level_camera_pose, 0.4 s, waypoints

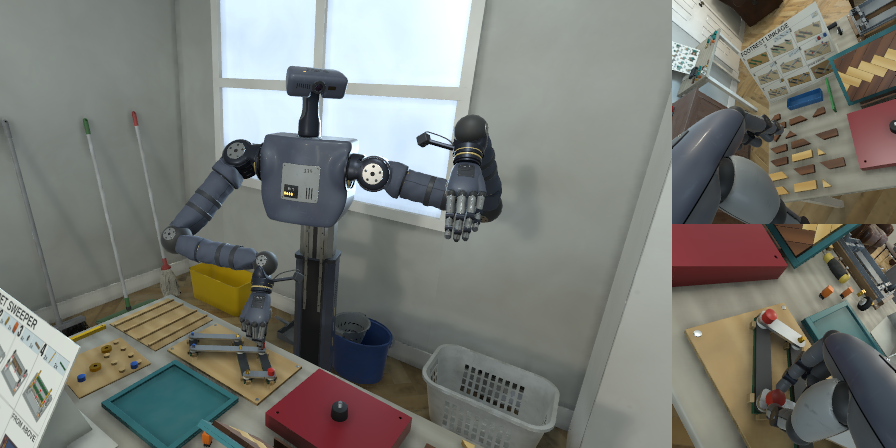R -170 666 955, 0 100 0, -6 0 -100, 5, tips 15 33 124, 15 61 125, 7 45 62, -10 42 56, -22 42 51. L 264 248 811, 0 100 0, 27 0 96, 96, tips 15 12 123, 21 -106 124, 4 -106 125, -13 -107 122, -28 -104 102. Base. Camera 718, 2 30 95, 100 -6 0
R458666489500600500494500400005t500500500i500500500m500500500r500500500l500500500 L566562453500600500527500596096t500500500i500500500m500500500r500500500l500500500 B500500500

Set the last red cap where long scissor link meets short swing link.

R458667489500600500494500400000t502510497i502490497l501499501
